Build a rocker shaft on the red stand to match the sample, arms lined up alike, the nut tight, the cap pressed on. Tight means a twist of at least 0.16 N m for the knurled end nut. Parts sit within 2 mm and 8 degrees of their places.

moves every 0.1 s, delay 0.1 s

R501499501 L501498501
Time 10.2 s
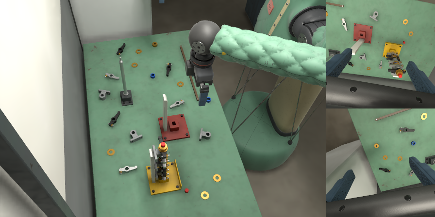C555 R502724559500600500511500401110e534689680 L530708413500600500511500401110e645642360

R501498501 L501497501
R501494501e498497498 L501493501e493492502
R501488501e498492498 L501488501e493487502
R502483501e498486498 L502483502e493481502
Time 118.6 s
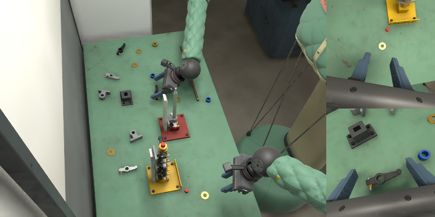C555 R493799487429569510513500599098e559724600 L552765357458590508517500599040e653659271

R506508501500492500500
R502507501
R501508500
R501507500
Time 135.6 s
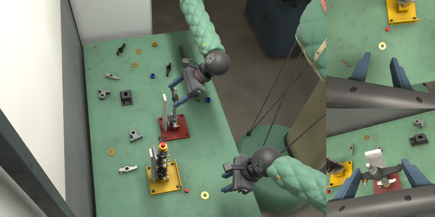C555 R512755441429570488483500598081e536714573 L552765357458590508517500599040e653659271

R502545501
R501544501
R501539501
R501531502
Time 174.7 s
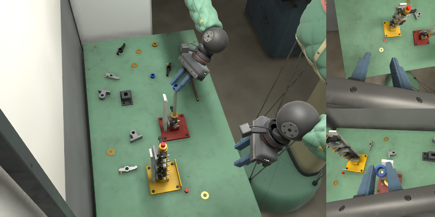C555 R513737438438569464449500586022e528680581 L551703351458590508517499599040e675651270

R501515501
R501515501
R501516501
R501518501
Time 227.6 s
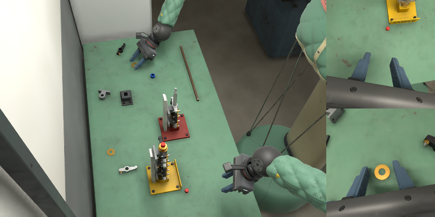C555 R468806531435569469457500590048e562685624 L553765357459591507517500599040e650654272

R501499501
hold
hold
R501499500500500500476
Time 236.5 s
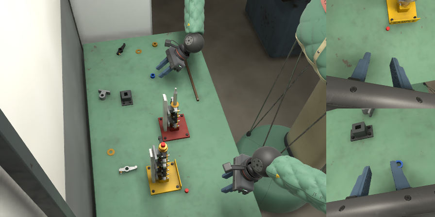C555 R496793507430569485479500598039e552682617 L553765357459591507517500599040e650654272

R486516515500502500500
R494508507
R499502502
hold
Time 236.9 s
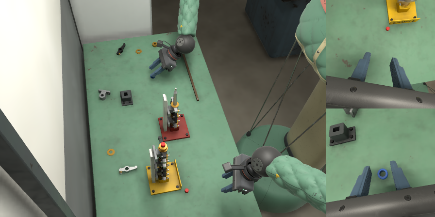C555 R490799512429570487482500598039e553683617 L553765357459591507517500599040e650654272

hold
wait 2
R501499500
R501499499
hold
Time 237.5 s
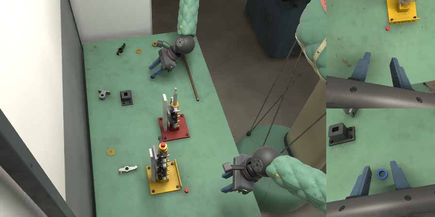C555 R490799512429569487482500598039e553684616 L553765357459591507517500599040e650654272

hold
hold
R501502501
R502507501
R502511501
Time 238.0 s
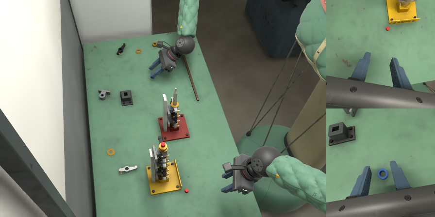C555 R490801512429569487482500598039e553685616 L553765357459591507517500599040e650654272

R501512501
R501509501
R501505501
R501502501
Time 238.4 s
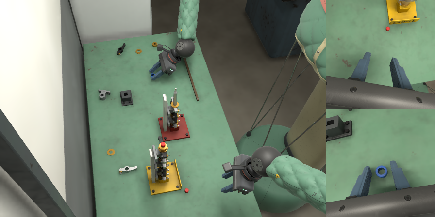C555 R490805512429569487482500598039e552687615 L553765357459591507517500599040e650654272

hold
hold
R501499501500501500476
hold
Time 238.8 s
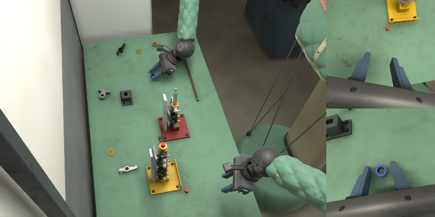C555 R490805512429569487482500598036e552687615 L553765357459591507517500599040e650654272

R501499500500500500500
hold
hold
R501499501500500500493
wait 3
R500490501
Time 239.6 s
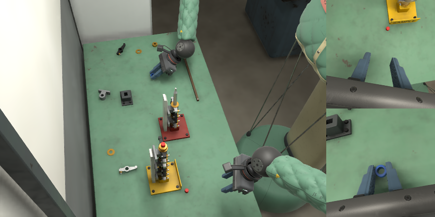C555 R490805512429570487482500598022e552687614 L553765357459591507517500599040e650654272

R500480501
R501471498e497484502
R503465493
R505455483
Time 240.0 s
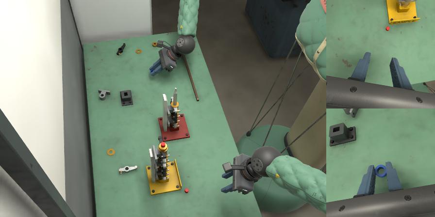C555 R491795511429570487482500598022e552682617 L553765357459591507517500599040e650654272

R506447474
R508444466e485480489
R510447463e481481483
R512447459e477482476
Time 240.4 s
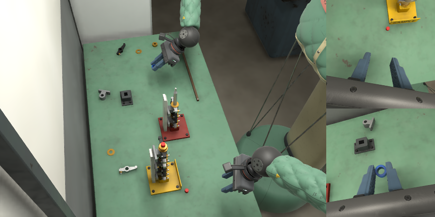C555 R493776500429570487482500598022e550675616 L553765357459591507517500599040e650654272

R513449458e476484473
R514453456e474486468
R515454454e473487465
R516457453e472488460
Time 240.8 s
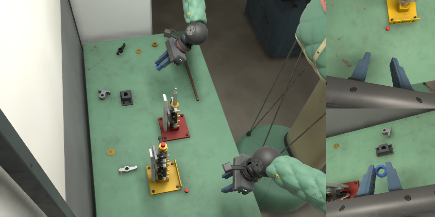C555 R499754479429570487482500598022e538667603 L553765357459591507517500599040e650654272

R518460451e471488455
R518463449e471490449
R520466447e472493446
R520472446e473493443
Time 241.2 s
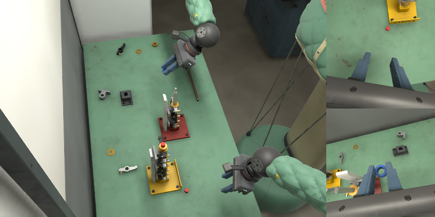C555 R506739458429570487482500598022e527662583 L553765357459591507517500599040e650654272

R521478448
R517488459
R513496474
R507501488
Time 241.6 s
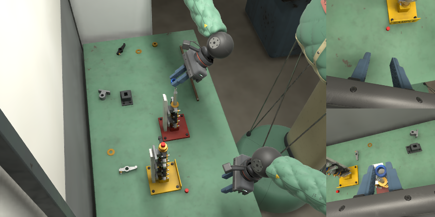C555 R513733440429570488482500598022e519662564 L553766357459591507517500599040e650654272

R503501497
R501501501
hold
hold
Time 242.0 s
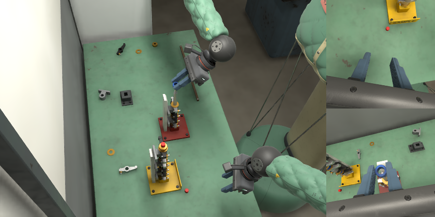C555 R513734439429570487482500598022e519663563 L553765357459591507517500599040e650654272

hold
R501504500
R501509501
R501513502
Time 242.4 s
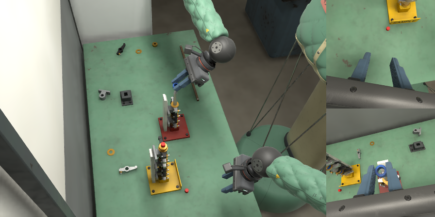C555 R513736438429570487482500598022e518664562 L553765357459591507517500599040e650654272

R501513502
R501515502
R501515501
R501516501
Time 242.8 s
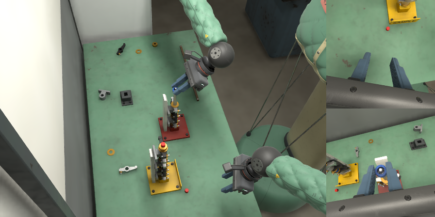C555 R513742439429570487482500598022e519667562 L553765357459591507517500599040e650654272

R501518501
R501520501
R501521501
R501522501e500511493
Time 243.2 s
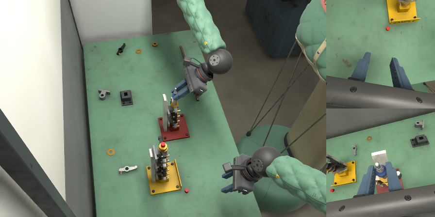C555 R513751439429570488482500598022e519673560 L553765357459591507517500599040e650654272

R501522501e500511494
R501516501
R501512501
R501507501
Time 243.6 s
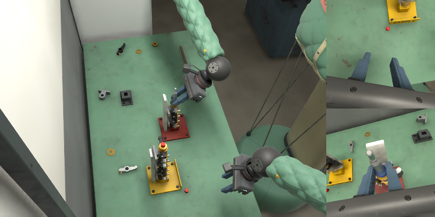C555 R513759439429570487482500598022e519677559 L553765357459591507517500599040e650654272

R501505501500500500513
hold
hold
hold
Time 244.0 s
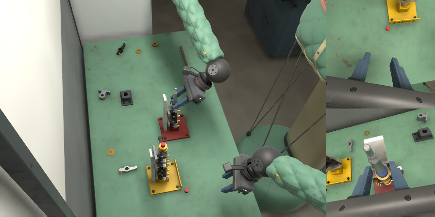C555 R513761438429570488482500598035e519678559 L553765357459591507517500599040e650654272

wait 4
R501498503
hold
R501499502
hold
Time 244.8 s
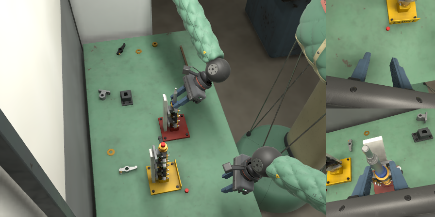C555 R513761439429570487482500598035e520678559 L553765357459591507517500599040e650654272

hold
R509491502
R517482504
R525472505
R528466505
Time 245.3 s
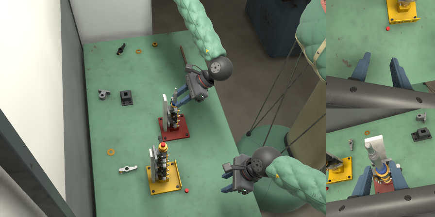C555 R516757439429570487482500598035e519677560 L553765357459591507517500599040e650654272

R525460501500499500500
R517456496500498500513
R503459491500497500500
R488465486500497500500
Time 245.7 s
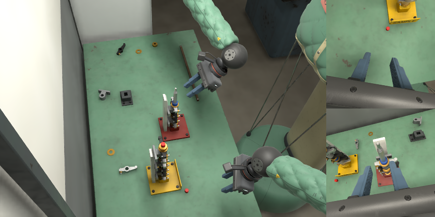C555 R526740439430570486480500598036e518668559 L553765357459591507517500599040e650654272

R471475481500497500500e497479494
R458483477500497500500e497482492
R450495476500496500500e498491492
R445504477499496500500e498497493
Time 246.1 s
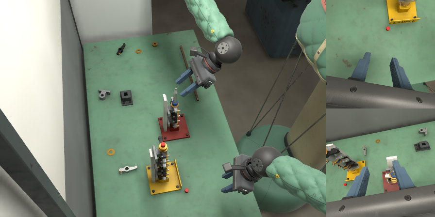C555 R515731431430570483476500597048e517662557 L553765357459591507517500599040e650654272

R443513479499496500500
R443520481499496501500
R445524482500495501500
R448531483500495500500
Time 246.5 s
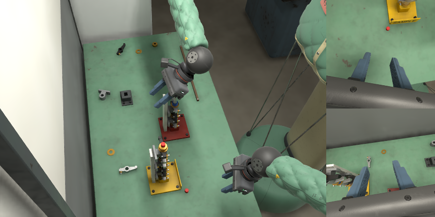C555 R488737421431569479470500596048e516663553 L553765357459591507517500599040e650655272

R451536485499496500500
R453541487499496501500
R457546490500496501500
R460548492500496500500e500526474
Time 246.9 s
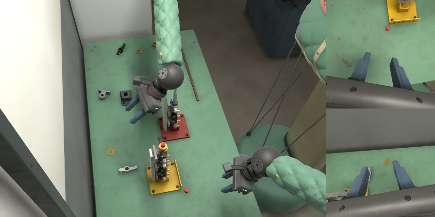C555 R470751415433570475465500594048e516669548 L553765357459591507517500599040e650655272

R464553492499496500500
R470553494499497501500
R476560496500497501500
R481558498500497500500
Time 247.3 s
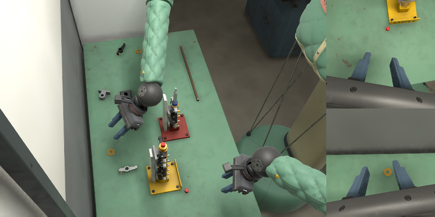C555 R453775411434570472460500592048e517684537 L553766357459591507517500599040e650654272

R487556499
R492547500499498501500
R498536500
R500526502
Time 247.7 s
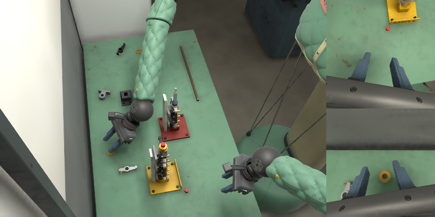C555 R447795410435570470458500591048e519694532 L553765357459591507517500599040e650654272

R502514502500500500500
hold
R501499501
hold
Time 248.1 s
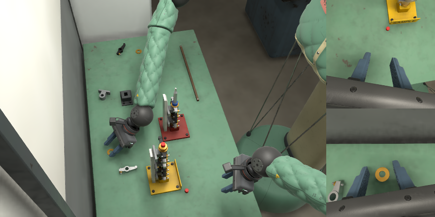C555 R447802410435569469457500590048e521699530 L553765357459591507517500599040e650654272

hold
R502501501
R502503501
R502504501
R502503501
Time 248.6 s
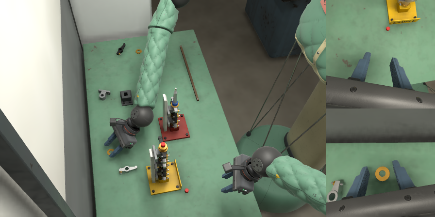C555 R447803410435569469457500590048e521700530 L553765357459591507517500599040e650654272

R502503501
R501502502
R501502502
R501501501
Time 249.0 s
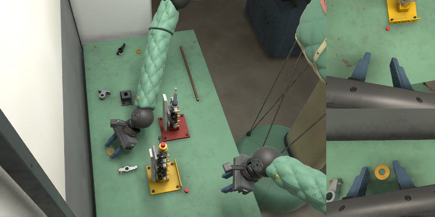C555 R448805410435569469457500590048e521701530 L553765357459591507517500599040e650654272

R501501501
R500501501
R500501502
R501498501
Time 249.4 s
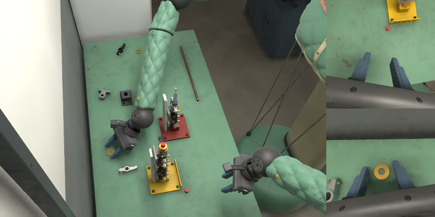C555 R448806410435569469457500590048e522702529 L553765357459591507517500599040e650654272

hold
hold
hold
hold
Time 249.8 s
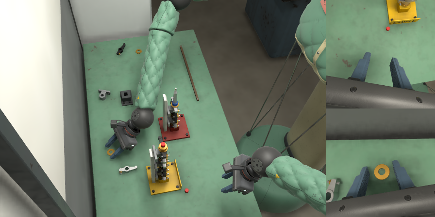C555 R448806410435569469457500590048e521702529 L553765357459591507517500599040e650654272

hold
R501498501500500500476
hold
hold
hold
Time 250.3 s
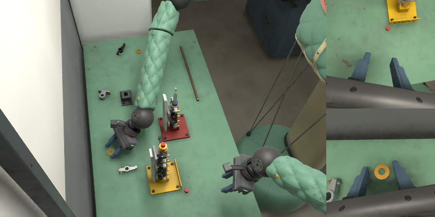C555 R448806410435569469457500590036e521702529 L553765357459591507517500599040e650654272

hold
hold
R501498502500500500493
hold
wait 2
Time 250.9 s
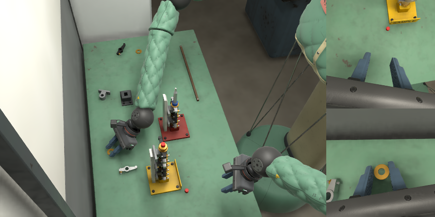C555 R448806410435569469457500590031e521702529 L553765357459591507517500599040e650654272

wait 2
R500491501
R501481501
R502468501
R504459502
R509449505
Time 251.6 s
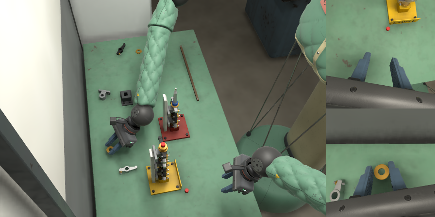C555 R448797410435569469457500590031e519695533 L553765357459591507517500599040e650654272

R514442509
R521440513
R527442515
R532444517e497466524
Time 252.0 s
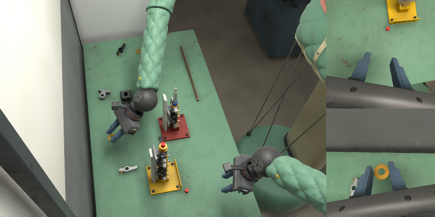C555 R454774414435569469457500590031e517681545 L553765357459591507517500599040e650654272

R536449518
R541452520
R544456521
R547459522
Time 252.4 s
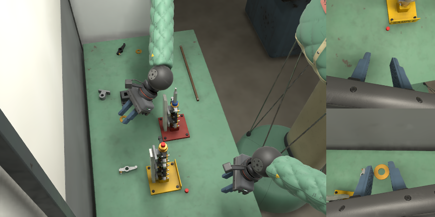C555 R470753421435569469457500590031e518668558 L553765357459591507517500599040e650654272

R550463523
R553468523
R555473523e505488519
R556479522e504491515
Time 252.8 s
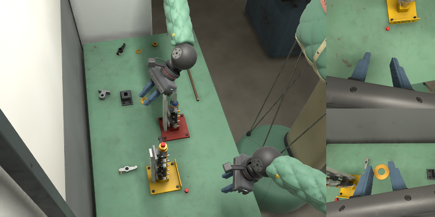C555 R491739430435569469457500590031e520662568 L553765357459591507517500599040e650654272

R555484521e504496511
R544494517e502501507 Le494502500
R530497512e501502504
R517504507
